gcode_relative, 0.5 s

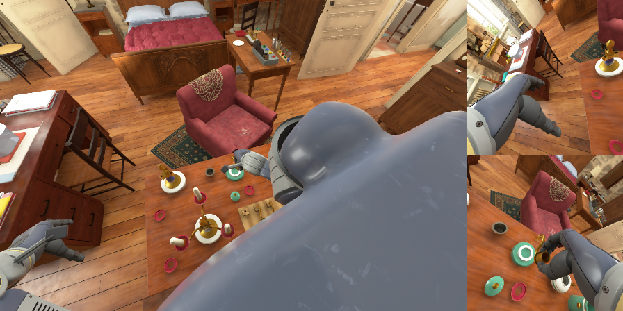R 328 -327 202, -1 0 -100, 87 -50 0, 18, tips 16 32 123, 24 64 125, 6 65 125, -10 43 56, -22 42 51. L 426 242 383, -1 0 -100, -100 0 1, 96, tips 15 12 123, 21 -106 124, 4 -106 125, -13 -107 122, -28 -104 102. Base. Head -45 57. Camera 94 -45 871, 37 -38 -84, -71 -71 1

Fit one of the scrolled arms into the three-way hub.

T1 G91 G1 X-2.8 Y-1.9 Z0.1 A0.2 B-0.3 C0.0 S2.9
T2 G91 G1 X-3.1 Y-2.3 Z1.5 A0.2 B-0.3 C0.0 S96.0
M100 (base) -2.3 -1.8 0.2
